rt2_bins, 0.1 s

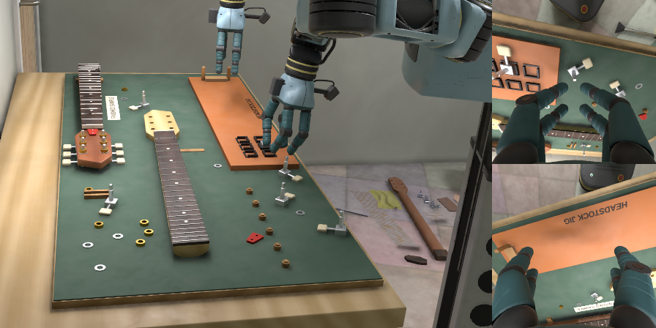R 513 -235 125, 0 0 -100, -9 100 0, 112, tips 19 -66 131, 19 66 131, -19 66 131, -19 -66 131. L 352 159 85, 18 10 -98, -50 87 0, 16, tips 19 16 131, 19 -16 131, -19 -17 131, -19 16 131. Base. Camera 288 1394 574, 9 -91 -40, -99 -13 7

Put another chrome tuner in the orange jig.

0 128 128 128 128 128 128 0 128 128 128 128 128 128 128 128 128 128 128 128 127 128 123 128 128 128 218 128 128 128 128 128 128 128 128 128 128 128 128 128 128 128
